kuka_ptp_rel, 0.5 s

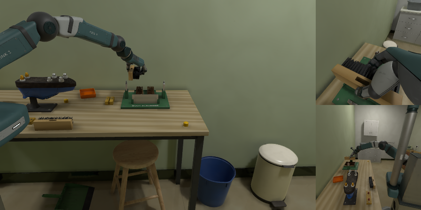R joints -64 56 55 25 59, 379 741 182, -32 52 -79, 93 34 -15, 52, tips 15 13 124, 21 81 125, 4 81 125. Torso joints 588. Base. Camera 732 -454 522, -16 90 -40, 98 19 2

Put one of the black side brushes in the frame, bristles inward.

PTP_REL {A1 -0.02, A2 -0.40, A3 0.67, A4 -0.33, A5 -0.09}
GRIP(37.6)
SET_base({forward -16.9, left -0.3, turn_left 1.86})
